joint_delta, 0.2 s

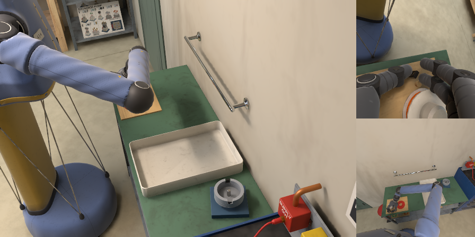R joints 71 19 -101 115 -55 5 89, 385 179 37, -49 41 -77, 7 90 43, 12, tips 0 -18 176, 15 17 178, -15 17 178. Torso joints 727. Base. Camera 784 -1606 1281, -4 77 -64, 100 -1 -7

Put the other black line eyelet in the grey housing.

R500500500500500500499492t500503500i500497500m500497500 B500500500
